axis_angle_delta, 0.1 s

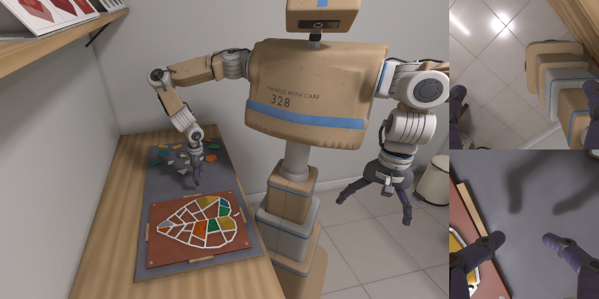R 212 -362 62, -1 0 -100, -93 -37 1, 41, tips 0 -29 146, 0 28 147. L 324 260 285, 0 0 -100, 0 -100 0, 126, tips 0 75 146, 0 -74 147. Base. Camera 868 157 753, -72 -42 -55, -49 87 -3

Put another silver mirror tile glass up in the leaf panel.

right position: -1.9 -5.9 -0.4; rotation: 0.01 -0.03 1.00 13.5; gripper: 4.1; thumb: 0.0 0.0 0.0; index: 0.0 0.0 0.0
left position: 0.0 0.0 0.0; rotation: 0.30 -0.95 -0.09 0.1
base: 0.0 0.0 0.0
